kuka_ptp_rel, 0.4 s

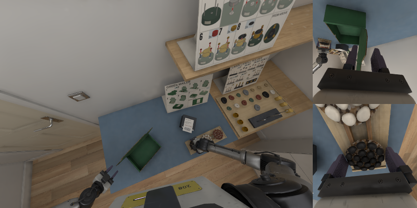R joints -9 50 -59 94 20 -47 -45, 144 -331 33, 0 0 -100, -98 -19 1, 94. L joints -9 74 -81 122 -57 -30 82, 115 292 201, 45 -44 -78, 77 63 9, 36. Torso joints 751. Base. Head -12 69. Camera 215 -11 975, 35 -7 -93, -20 -98 0

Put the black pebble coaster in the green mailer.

R: PTP_REL {A1 0.04, A2 -0.05, A3 -0.01, A4 -0.11, A5 0.05, A6 0.04, A7 -0.07}
R: GRIP(76.0)
